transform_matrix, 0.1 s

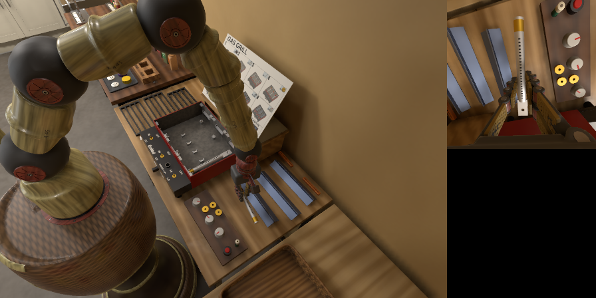R 462 -275 100, 2 0 -100, -90 43 -2, 16. Base. Camera 78 -542 946, 45 43 -78, 69 -72 0
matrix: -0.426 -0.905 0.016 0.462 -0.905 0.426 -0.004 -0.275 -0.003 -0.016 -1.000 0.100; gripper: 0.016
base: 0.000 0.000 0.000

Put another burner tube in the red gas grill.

matrix: -0.612 -0.791 0.009 0.474 -0.791 0.612 0.000 -0.232 -0.006 -0.007 -1.000 0.148; gripper: 0.009
